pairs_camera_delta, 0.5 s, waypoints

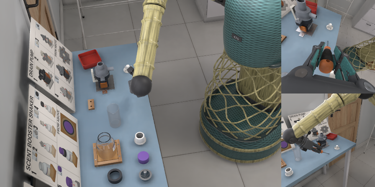R -16 -38 1848, -8 -3 100, 98 -20 7, 31. Camera 1433, -6 -68 -73

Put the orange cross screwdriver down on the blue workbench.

position x=+9 y=+66 z=+29 rotation rx=-0.6 ry=-0.1 rz=+0.1 grip=-31
